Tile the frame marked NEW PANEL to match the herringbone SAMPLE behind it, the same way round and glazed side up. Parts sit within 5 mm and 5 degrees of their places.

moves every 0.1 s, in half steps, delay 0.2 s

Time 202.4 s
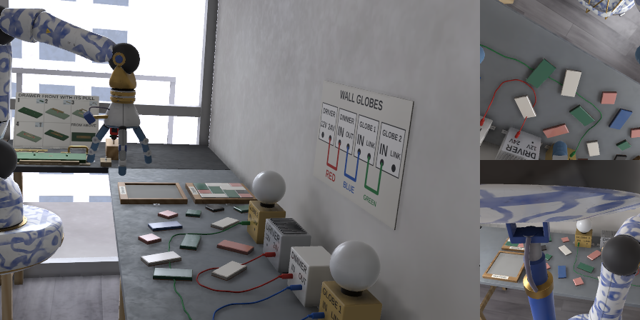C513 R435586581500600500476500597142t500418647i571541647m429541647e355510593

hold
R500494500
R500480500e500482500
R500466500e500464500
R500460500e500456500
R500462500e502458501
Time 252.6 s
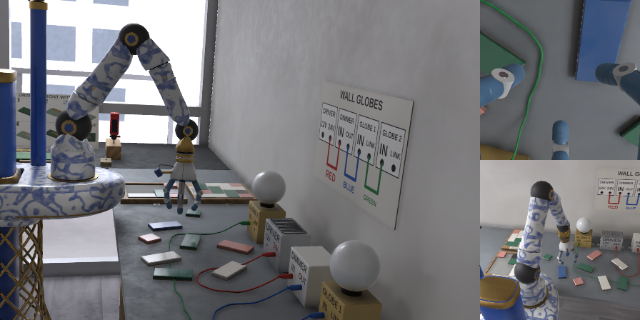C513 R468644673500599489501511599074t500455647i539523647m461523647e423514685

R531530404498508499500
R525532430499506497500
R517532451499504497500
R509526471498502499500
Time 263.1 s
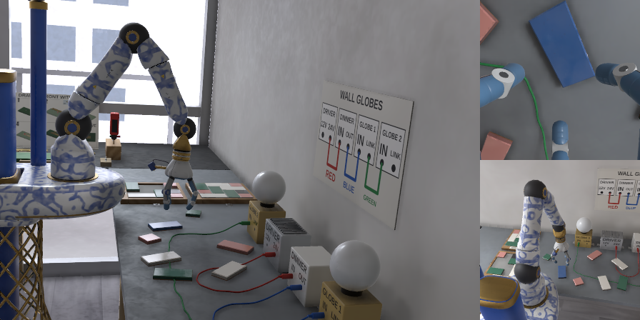C513 R461643679493599490551512585075t500455647i539523647m461523647e421513692

R501498365499526497500
R495500364498526499500
R488506363498526499500
R483514365499526497500
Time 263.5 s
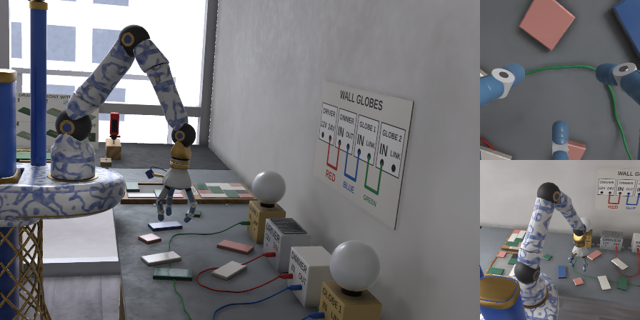C513 R461643649492599492568511573075t500455647i539523647m461523647e423515677

R480522377501524498500
R479528392500520500500
R482530418498514499500e517532455
R486530442498510499500
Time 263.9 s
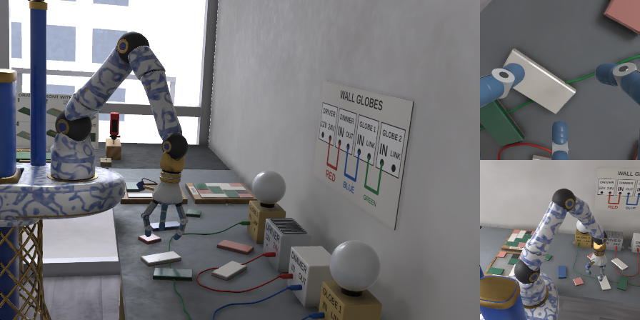C513 R456647625491599494579510561075t500455647i539523647m461523647e425520665

R492524467498506499500
R496518485
R499508497498502499500
hold
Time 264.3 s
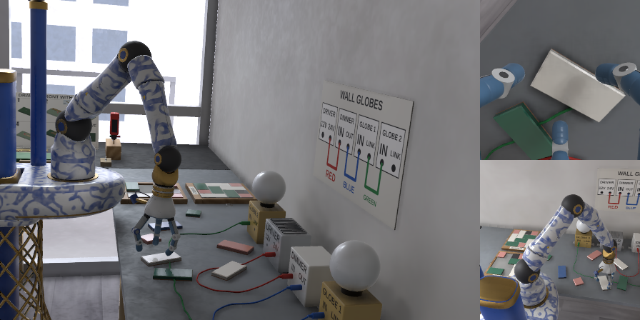C513 R454653614491599494582511556075t500455647i539523647m461523647e428526656

hold
hold
R502510501
R504518502500498500500
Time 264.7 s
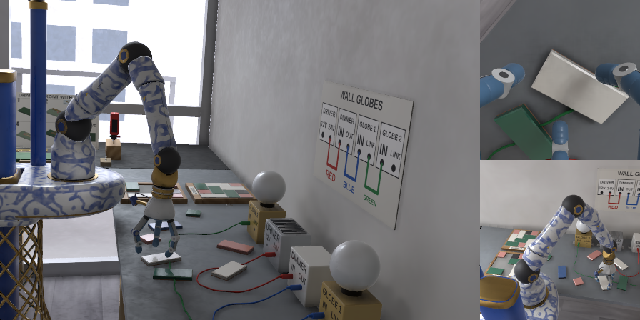C513 R454654614491599494583511555075t500455647i539523647m461523647e428526656

R504520502
R502516501
R501508503
hold
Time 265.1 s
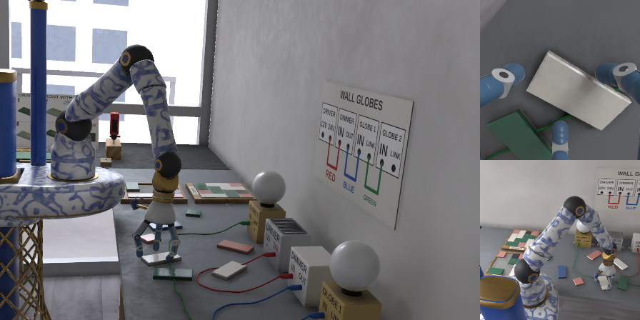C513 R454658614491599494582511556075t500455647i539523647m461523647e430529655

hold
hold
Ri490494501m510494501
Ri493496503m507496503
Ri493496502m508496502
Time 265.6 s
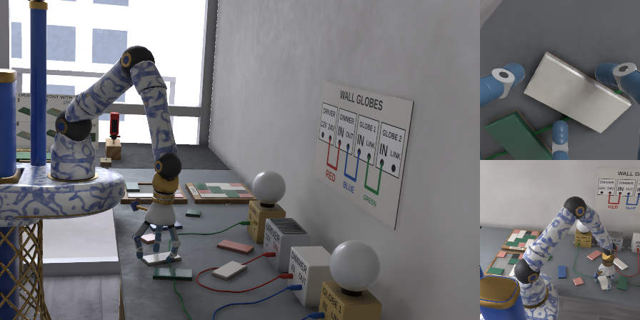C513 R454658615491599494582511556074t500455647i539523647m461523647e431529655

Ri491495501m509495501
Ri489494499m511493499
Ri489493499m511493499
Ri488493498m513493498
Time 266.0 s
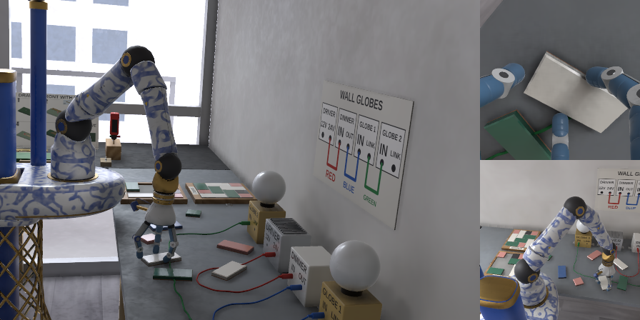C513 R454658614491599494582511556060t500455647i530517649m470518649e431529655

Ri487494497m514494496
R498502499i487496497m514496496
Ri487498497
Rm514498496
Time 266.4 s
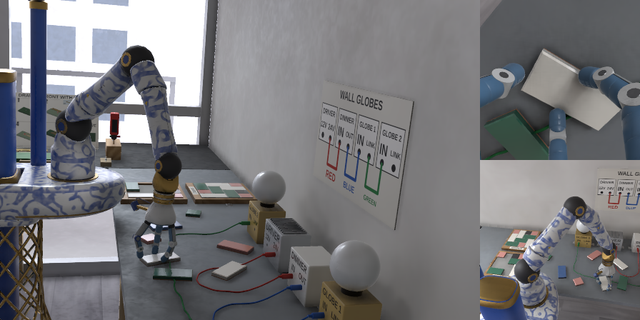C513 R454657615491599494582510556054t500455647i528512650m472512650e430529655

hold
R500500500
R499490502500498500500
R501476507500496500500
R504458524500490500500
R507446546500480500500
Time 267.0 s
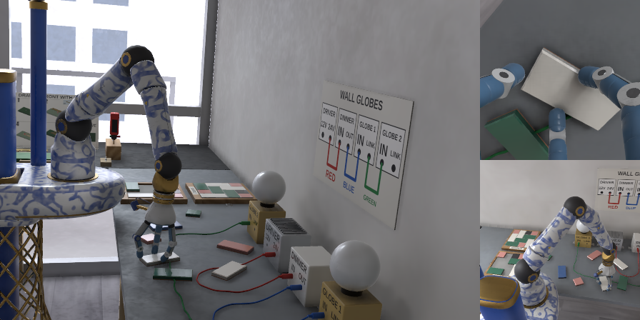C513 R454657615491599494582510556054t500455647i528512650m473512650e430528655

R511448570500468500500
R514458591500460500500
R512474613500450500500
R512490628502444501500
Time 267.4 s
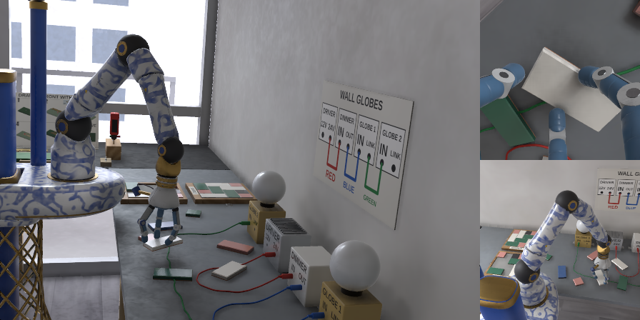C513 R456646627493599492570510571054t500455647i528512650m473512650e423518666

R510498636502440501500
R507498637502440501500
R504498635500440500500
R499498635500440500500
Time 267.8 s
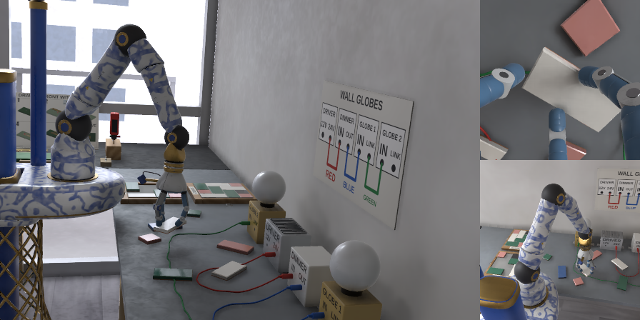C513 R460644654497599490535511593054t500455647i528512650m473512650e420513679

R496500636502440501500
R492500636502440501500
R488498636502440501500
R485498637502440501500
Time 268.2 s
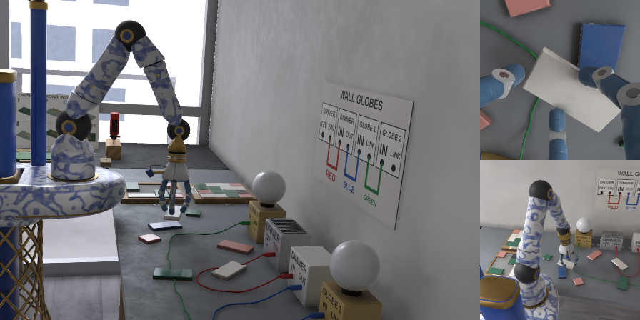C513 R460644684501599489490511599054t500455647i528512650m473512650e418511691

R481500635502440501500
R477500635503440499500
R472498635503440499500e491506551
R468498636502440501500e493510552
